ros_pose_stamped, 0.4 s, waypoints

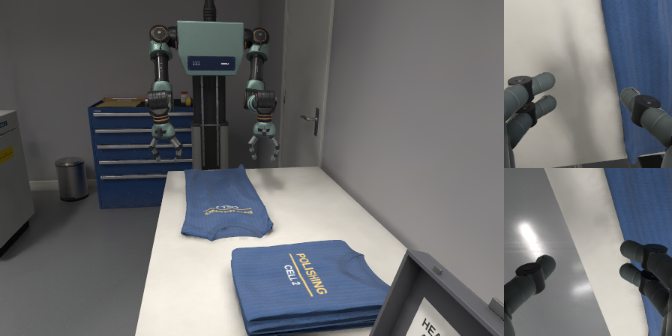R 529 -212 147, -7 9 -99, 30 95 7, 58, tips 0 -38 145, 12 36 146, -12 37 146. L 550 177 146, -1 0 -100, -26 -96 0, 58, tips 0 38 145, 12 -37 146, -12 -37 146. Base. Camera 1959 -133 559, -94 17 -31, 18 98 2
right_pose: {position: {x: 0.5287, y: -0.2116, z: 0.1466}, orientation: {x: -0.151, y: -0.987, z: -0.040, w: 0.041}}
right_gripper: {position: 0.0575}
right_thumb: {thumb_x: 0.0000, thumb_y: -0.0381, thumb_z: 0.1454}
right_index: {index_x: 0.0115, index_y: 0.0363, index_z: 0.1462}
right_middle: {middle_x: -0.0115, middle_y: 0.0367, middle_z: 0.1462}
left_pose: {position: {x: 0.5498, y: 0.1773, z: 0.1459}, orientation: {x: -0.991, y: 0.133, z: 0.004, w: 0.002}}
left_gripper: {position: 0.0577}
left_thumb: {thumb_x: 0.0000, thumb_y: 0.0380, thumb_z: 0.1451}
left_index: {index_x: 0.0115, index_y: -0.0369, index_z: 0.1464}
left_middle: {middle_x: -0.0115, middle_y: -0.0367, middle_z: 0.1463}
base: {forward: 0.0000, left: 0.0000, turn_left: 0.000}

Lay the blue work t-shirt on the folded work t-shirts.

right_pose: {position: {x: 0.5579, y: -0.1690, z: 0.1622}, orientation: {x: -0.375, y: -0.925, z: -0.040, w: 0.038}}
right_gripper: {position: 0.0581}
right_thumb: {thumb_x: 0.0000, thumb_y: -0.0384, thumb_z: 0.1454}
right_index: {index_x: 0.0115, index_y: 0.0367, index_z: 0.1463}
right_middle: {middle_x: -0.0115, middle_y: 0.0370, middle_z: 0.1463}
left_pose: {position: {x: 0.5711, y: 0.1449, z: 0.1623}, orientation: {x: -0.933, y: 0.361, z: -0.009, w: -0.011}}
left_gripper: {position: 0.0583}
left_thumb: {thumb_x: 0.0000, thumb_y: 0.0383, thumb_z: 0.1451}
left_index: {index_x: 0.0115, index_y: -0.0372, index_z: 0.1464}
left_middle: {middle_x: -0.0115, middle_y: -0.0371, middle_z: 0.1463}
